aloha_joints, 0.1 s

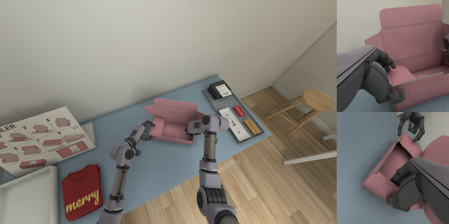R joints 22 -11 84 25 -97 -82, 520 -103 42, 11 -4 -99, 3 100 -4, 12, tips 13 29 123, 21 56 123, 5 56 123, -12 43 56, -28 40 50. L joints -10 -1 111 40 -41 -12, 490 147 72, 37 -54 -75, -90 -1 -44, 59, tips 15 -10 124, 24 -83 125, 5 -84 125, -11 -40 66, -27 -38 59. Torso joints 578. Base. Camera 227 9 795, 49 7 -87, 14 -99 0
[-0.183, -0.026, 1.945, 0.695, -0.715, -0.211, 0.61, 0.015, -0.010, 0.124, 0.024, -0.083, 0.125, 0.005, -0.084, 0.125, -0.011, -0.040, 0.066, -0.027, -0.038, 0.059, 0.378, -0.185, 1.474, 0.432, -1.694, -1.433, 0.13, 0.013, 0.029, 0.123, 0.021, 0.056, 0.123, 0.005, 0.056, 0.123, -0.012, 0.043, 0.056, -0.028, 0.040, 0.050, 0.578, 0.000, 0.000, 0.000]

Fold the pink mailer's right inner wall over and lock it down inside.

[-0.187, -0.030, 1.919, 0.669, -0.749, -0.181, 0.45, 0.015, -0.010, 0.124, 0.023, -0.083, 0.125, 0.005, -0.058, 0.120, -0.011, -0.040, 0.066, -0.027, -0.038, 0.059, 0.372, -0.193, 1.483, 0.423, -1.696, -1.433, 0.01, 0.014, 0.036, 0.122, 0.021, 0.059, 0.123, 0.005, 0.058, 0.123, -0.012, 0.043, 0.056, -0.028, 0.040, 0.050, 0.577, 0.000, 0.000, 0.000]
